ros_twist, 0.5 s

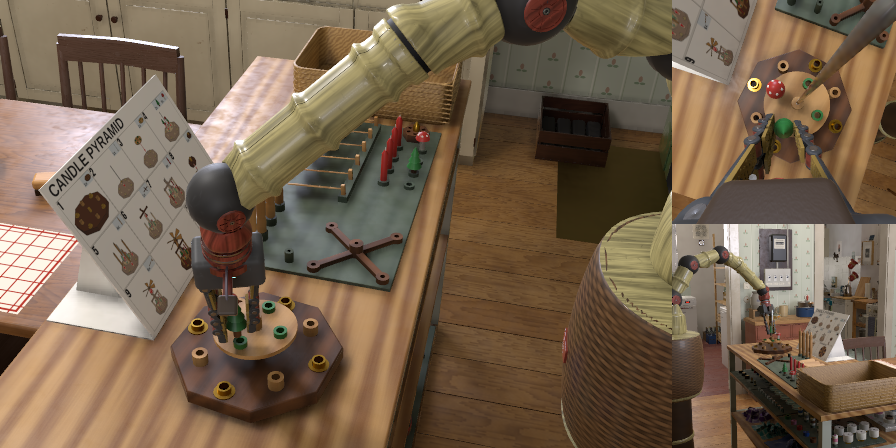R 691 213 121, 8 -28 -96, -94 -35 2, 28. Base. Camera 365 1044 907, 18 -80 -57, -97 -23 2

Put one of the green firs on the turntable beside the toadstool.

twist: {linear: {x: 0.001, y: -0.005, z: -0.001}, angular: {x: 0.00, y: 0.00, z: 0.00}}
gripper: {position: 0.001}
cmd_vel: {linear: {x: 0.000, y: 0.000}, angular: {z: 0.000}}
